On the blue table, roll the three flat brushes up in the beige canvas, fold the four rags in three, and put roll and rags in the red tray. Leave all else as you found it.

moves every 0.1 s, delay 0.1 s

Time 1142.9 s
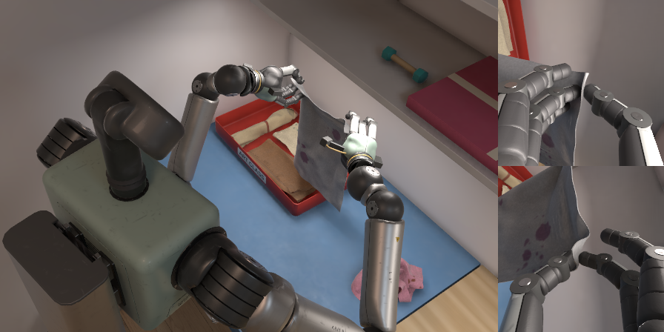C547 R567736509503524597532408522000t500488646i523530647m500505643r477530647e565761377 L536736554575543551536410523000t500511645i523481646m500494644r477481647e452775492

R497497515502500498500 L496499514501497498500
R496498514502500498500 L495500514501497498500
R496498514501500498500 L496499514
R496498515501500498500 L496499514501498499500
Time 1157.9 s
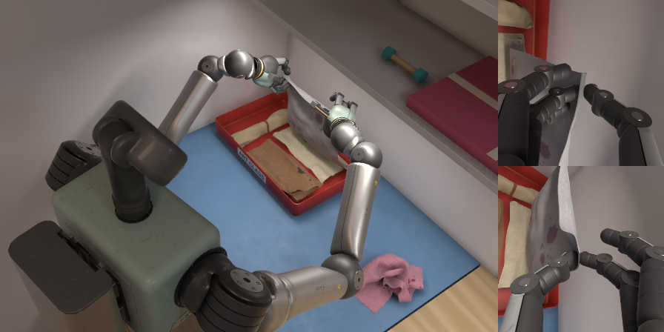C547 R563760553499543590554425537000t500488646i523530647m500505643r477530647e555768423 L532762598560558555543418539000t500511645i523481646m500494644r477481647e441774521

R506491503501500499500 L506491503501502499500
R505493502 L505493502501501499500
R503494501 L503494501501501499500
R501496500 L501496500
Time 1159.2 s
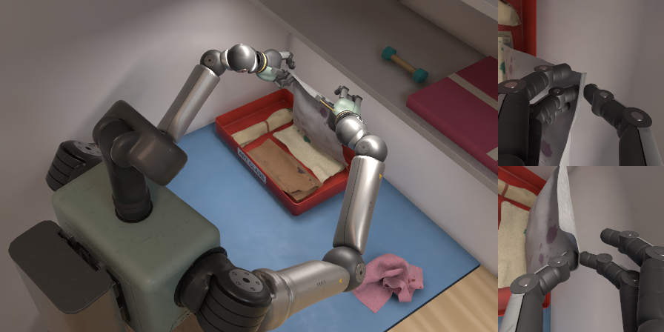C547 R565757555500543590554424536000t500488646i523530647m500505643r477530647e556765425 L535760600562556555542417537000t500511645i523481646m500494644r477481647e441771523

R498504497 L497503497499499500500
R496507496 L496506496499499501500
R495509495499500501500 L496507495499499501500
R495510495 L495509495499498501500
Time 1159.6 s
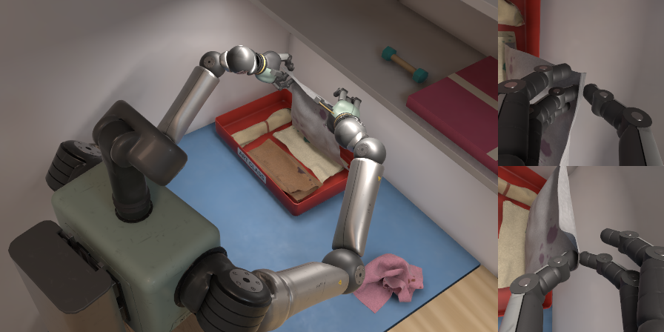C547 R564759554499543590554424536000t500488646i523530647m500505643r477530647e555767423 L534762599561557555543418538000t500511645i523481646m500494644r477481647e440773522

R496509496 L495509495499498501500
R496510496499500501500 L495510496498499502500
R496511496 L496509496e500504496
R496511496 L496510496499499501500
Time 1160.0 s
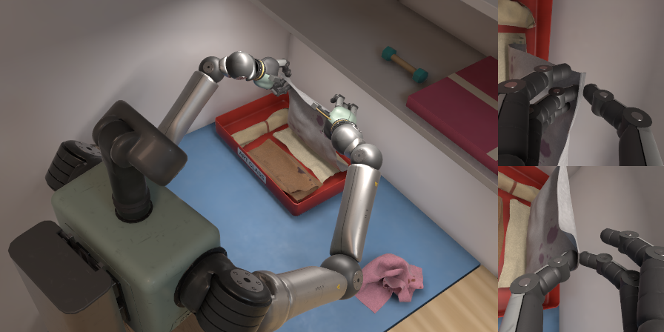C547 R562764553499544590555425538000t500488646i523530647m500505643r477530647e554770422 L532767598559560555543420541000t500511645i523481646m500494644r477481647e440775520

R496510496 L496510495499499501500
R496510496499500501500 L496510496499499501500
R496510496 L496510497499499501500
R496510497 L496510497499499502500
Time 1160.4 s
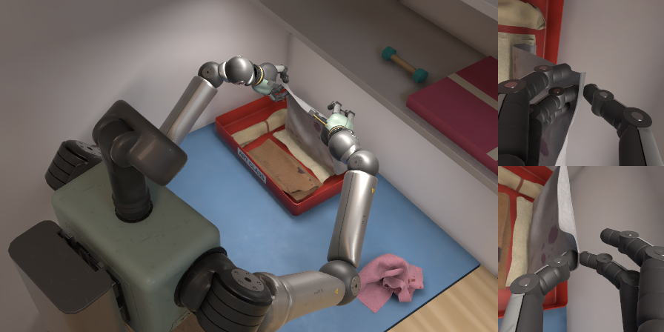C547 R561769552498545589556426538000t500488646i523530647m500505643r477530647e553773420 L530772596557561555544421543000t500511645i523481646m500494644r477481647e438778519

R497511497500500501500 L497510496499499501500
R497511496 L497510496499498501500
R497510496499500501500 L497510497
R498508497 L498508497499499501500
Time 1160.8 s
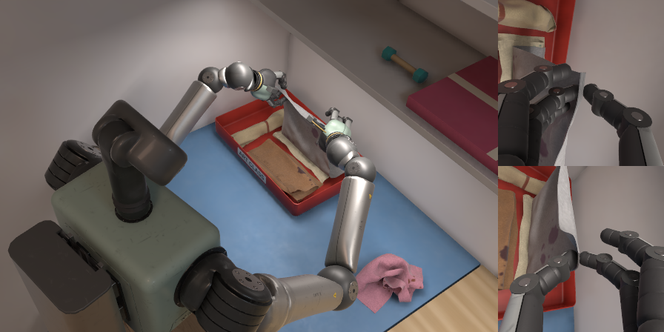C547 R560774551498546589557427539000t500488646i523530647m500505643r477530647e552776418 L529777595555563555544423545000t500511645i523481646m500494644r477481647e436779518

R498506498 L498506498
R499503499
hold
hold
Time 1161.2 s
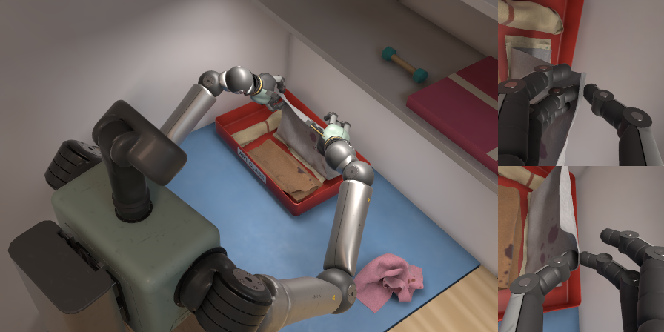C547 R559777551498546589557428539000t500488646i523530647m500505643r477530647e552776417 L528779595554564555545423546000t500511645i523481646m500494644r477481647e435780518

hold
hold
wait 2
R500501499500501500500 L501501499
R501504499 L502504499
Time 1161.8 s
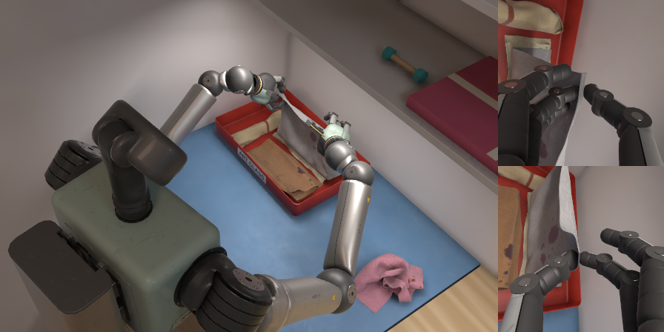C547 R559777551498546589557428539000t500488646i523530647m500505643r477530647e552776418 L529780595554564555544423546000t500511645i523481646m500494644r477481647e435780518

R502508500 L502507500501501501500
R503509501500501501500 L503509501
R504509502 L504509503
R505508503 L506508503500501499500
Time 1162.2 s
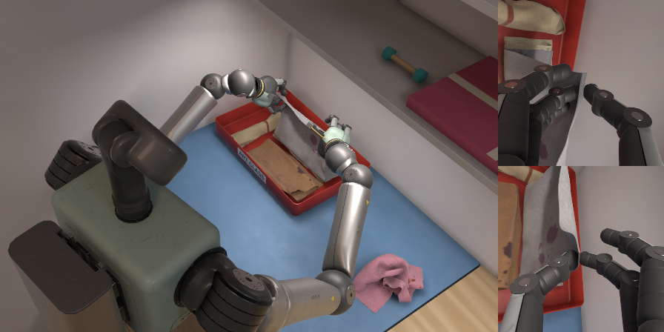C547 R561781552499547588558428539000t500488646i523530647m500505643r477530647e551777417 L530784596554564555546423545000t500511645i523481646m500494644r477481647e433779519

R507507503 L507507504501501499500e501498502
R507506504 L507506504501501499500
R508507504 L507506504501501499500
R508506504 L508506505501501499500
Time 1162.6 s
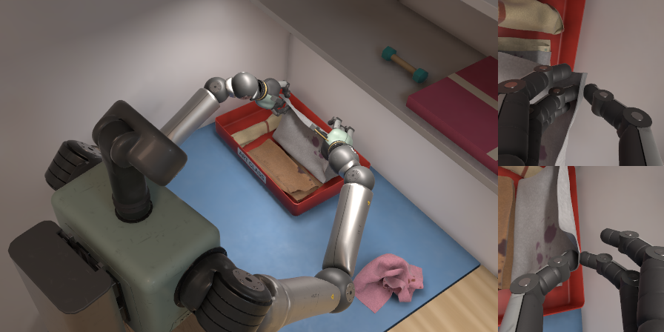C547 R564785554499547589558428539000t500488646i523530647m500505643r477530647e551776419 L534787599556563554545422544000t500511645i523481646m500494644r477481647e433779520

R509506505 L508507505
R508507505 L507506505501501499500
R508507504 L507506505
R508506504 L507507504501501499500
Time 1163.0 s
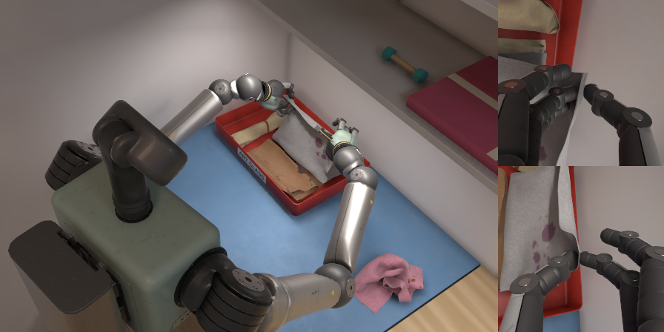C547 R568788557499547588558428539000t500488646i523530647m500505643r477530647e551775421 L537791602557562554545422542000t500511645i523481646m500494644r477481647e434777521

R508506505 L508506504
R507507504 L507507504
R507507504 L507506504501501499500
R508506504 L507506504
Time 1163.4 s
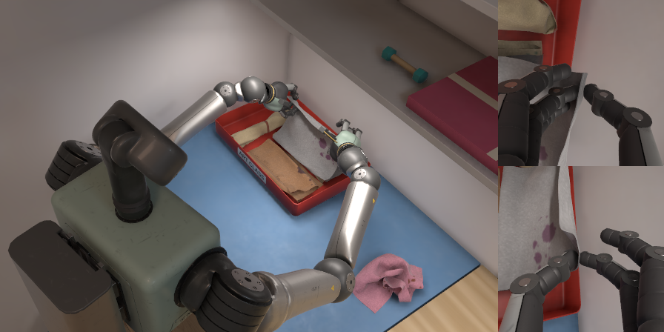C547 R571791560499547588558428539000t500488646i523530647m500505643r477530647e551773423 L541794604558561554545421541000t500511645i523481646m500494644r477481647e435775522

R508506504 L507506504501500499500
R507507504 L507507504501500499500
R507507504 L507507504501501499500
R507506504 L507506504
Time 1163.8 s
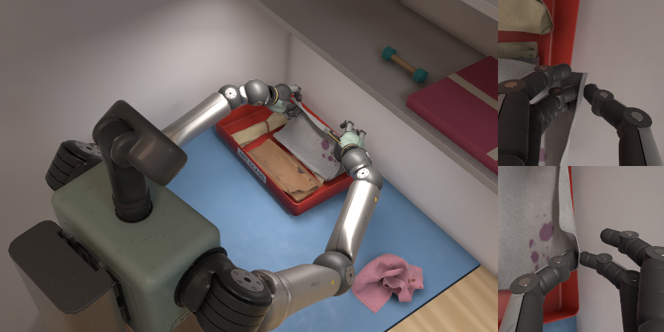C547 R575795562499547589558428539000t500488646i523530647m500505643r477530647e551770426 L544797607559559554544420540000t500511645i523481646m500494644r477481647e438773523

R507506504 L507506504501501499500
R507506504 L508507503
R507506504 L508506504
R507506504 L507505504501501499500
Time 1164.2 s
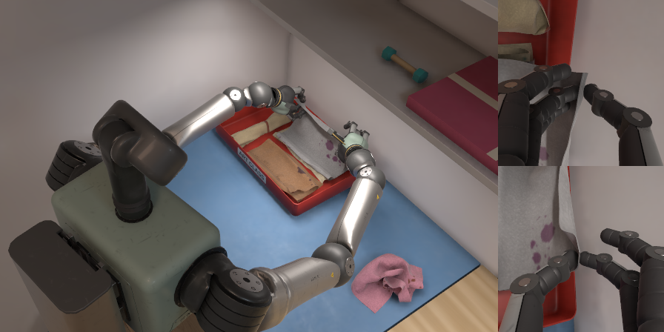C547 R578798565499546589558428538000t500488646i523530647m500505643r477530647e550766430 L548801609560558554544419539000t500511645i523481646m500494644r477481647e441771523

R506505502 L505505503
R504503501 L503503502
hold
hold
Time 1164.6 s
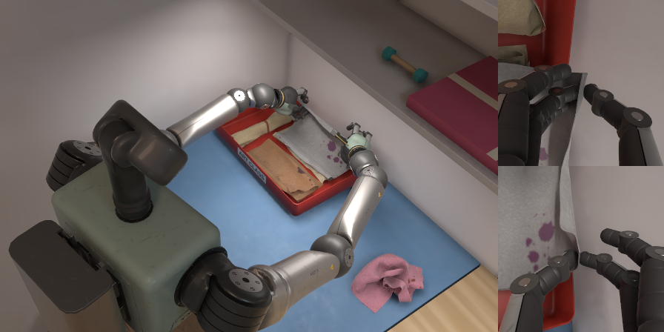C547 R580800566499546589558428538000t500488646i523530647m500505643r477530647e550763432 L550803611561558554544418538000t500511645i523481646m500494644r477481647e443769523

hold
hold
hold
R500501499 L500501499
R501504500499500500500 L501504500500500499500
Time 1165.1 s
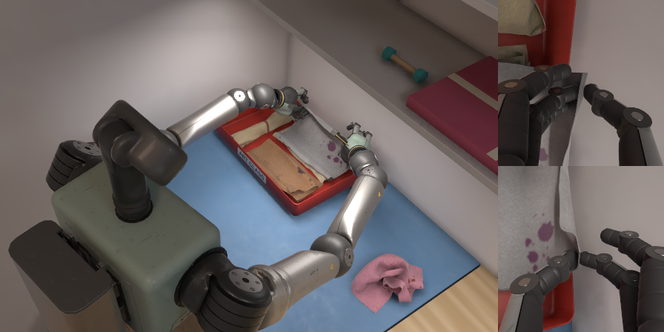C547 R581800566499547589558428538000t500488646i523530647m500505643r477530647e550763433 L550803611561558554544418538000t500511645i523481646m500494644r477481647e443769523

R501506500498500501500 L502507500
R501508499498501501500 L501508500
R500508499498501501500 L501508499
R499508498497501501500 L499507498499500501500
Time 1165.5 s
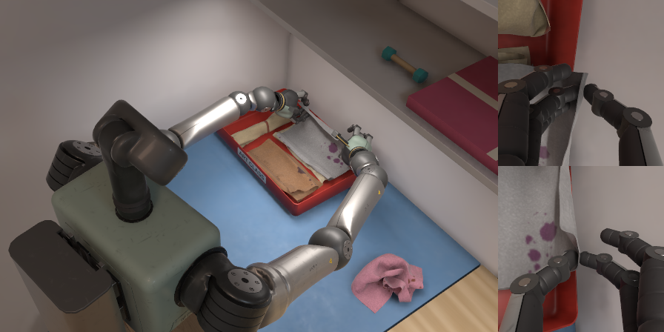C547 R581804567499549587559430540000t500488646i523530647m500505643r477530647e549760436 L551807611562557554543418538000t500511645i523481646m500494644r477481647e445769523

R497506496497501502500 L497506497498499503500
R494506494497501503500 L494506496497499504500
R492505493496501503500 L493505494497500504500
R491505492496501503500 L492505494497500504500e503500498
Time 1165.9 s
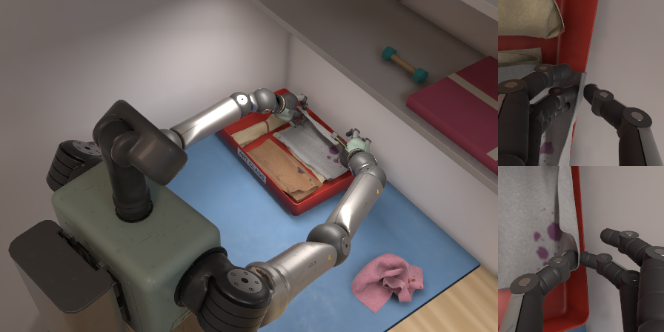C547 R580808566498554584562435543000t500488646i523530647m500505643r477530647e548760436 L549811610558562552547422541000t500511645i523481646m500494644r477481647e445768523

R491505492497501504500 L492505493496500504500
R492505492497501504500 L492505492496500504500
R492504493496501504500 L492504493496500504500
R491505493496501504500 L492505494496500505500
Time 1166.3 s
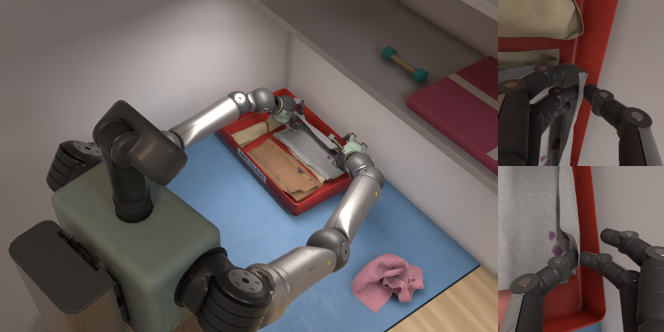C547 R577811564496558581567441545000t500488646i523530647m500505643r477530647e548763435 L546814608554569548551427546000t500511645i523481646m500494644r477481647e445769523

R492505493496501504500 L493504494496500505500
R492505493496500505500 L493504493496500505500
R492504493496500505500 L493504493496500504500
R492504493496501504500 L493503494496500504500
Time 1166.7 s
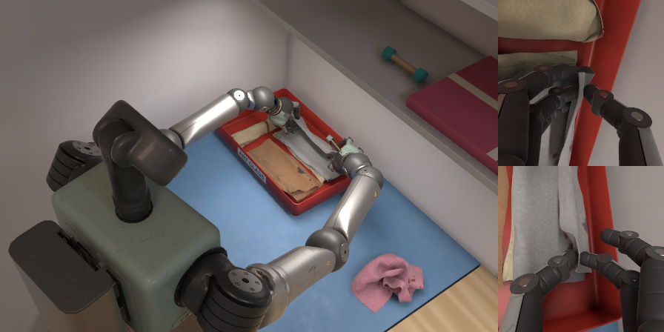C547 R573813561493563577571449548000t500488646i523530647m500505643r477530647e548762435 L543816606550575544556434550000t500511645i523481646m500494644r477481647e445768523

R493503494497501503500 L493502495497500504500
R494501495498500503500 L495501495498500503500
hold
hold
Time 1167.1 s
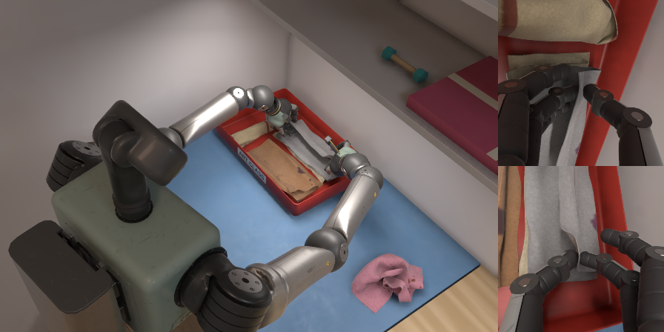C547 R571815560491565575573453550000t500488646i523530647m500505643r477530647e547763436 L541818604546579541559438552000t500511645i523481646m500494644r477481647e446767523

R499499498
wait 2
R498499497499500501500 L499499498499500501500
R497501496498501501500 L498500497498500502500
R496502496497501502500 L497500497497500503500
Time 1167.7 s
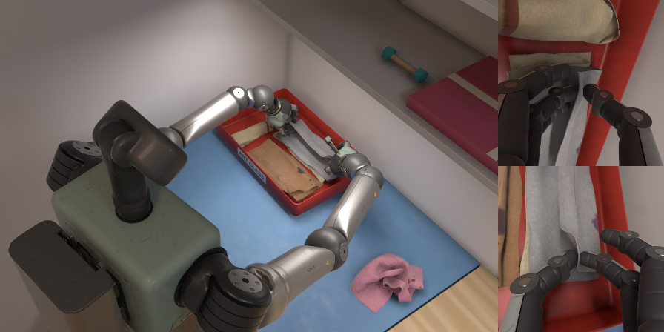C547 R571815560491566575573454550000t500488646i523530647m500505643r477530647e547762436 L541818604545580540559439553000t500511645i523481646m500494644r477481647e447766524

R494503495496501503500 L497500497497501504500
R494503495496501503500 L497500496496501505500
R494504494496501502500 L496500496496500505500
R495503494496500502500 L496500496496500504500
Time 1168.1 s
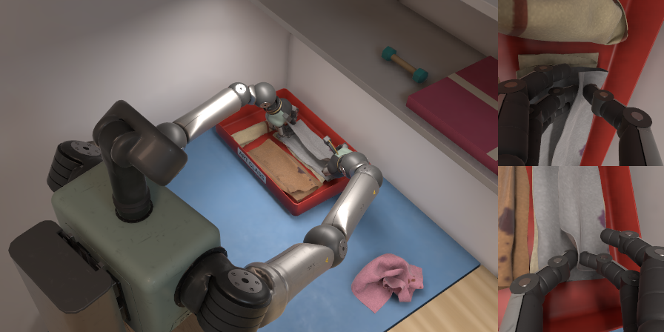C547 R569818559489570571576460551000t500488646i523530647m500505643r477530647e546761437 L540819603541584535563446556000t500511645i523481646m500494644r477481647e450761525

R494504494496500503500 L496500496496500504500
R494503495496501503500 L496501496496500505500
R493504494496501503500 L496500496496500505500
R495502495497501502500 L496499495497500504500
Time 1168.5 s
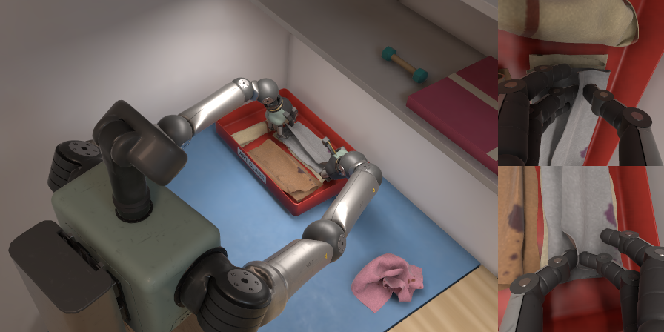C547 R567820557487574566578466553000t500488646i523530647m500505643r477530647e546758440 L538820603535589530567454559000t500511645i523481646m500494644r477481647e455754526

R497501495498501502500 L497499495498500503500
R498499496499500501500
R498499497 L498498497
hold
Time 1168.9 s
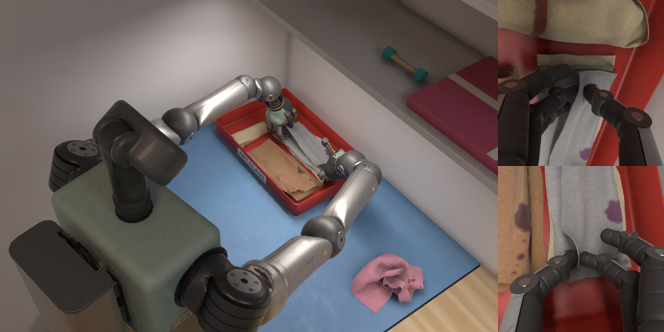C547 R566821556486575564579469553000t500488646i523530647m500505643r477530647e545757441 L538820602532591527568458560000t500511645i523481646m500494644r477481647e457752526

hold
hold
hold
R498497496
L497497497
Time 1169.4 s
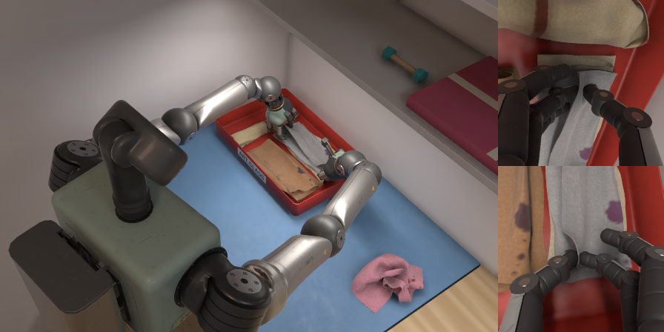C547 R566821556486575564579469553000t500488646i523530647m500505643r477530647e545757440 L538820602532591528568458560000t500511645i523481646m500494644r477481647e457752526

hold
hold
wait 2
L499498497t500499500i500497500m500493502r500496500
Lm500494501
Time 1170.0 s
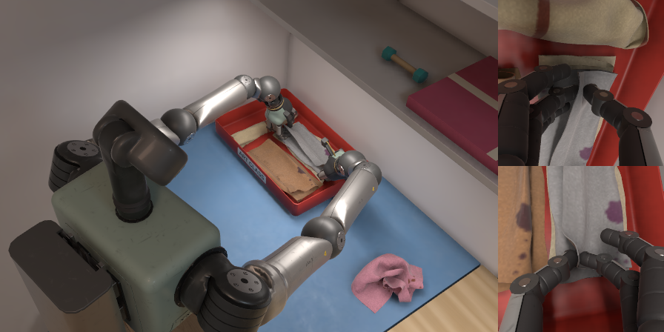C547 R566821556486575564579469553000t500488646i523530647m500505643r477530647e545758440 L537820602532591528568458560000t500511645i523480646m500494644r477481647e456752526

Li500497500
Lm500494501
Lm500494501
Lm500494501
